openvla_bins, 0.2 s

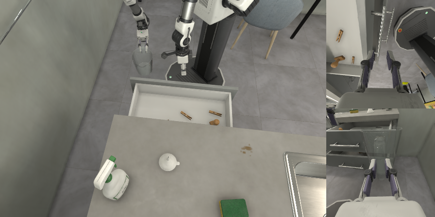R -121 -361 1244, 7 96 -27, -100 7 -1, 20. L 111 -210 1092, 13 51 85, 3 -86 51, 32. Camera 1159, 0 -48 -88

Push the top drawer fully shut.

127 129 155 138 135 144 1 133 141 158 117 151 123 85
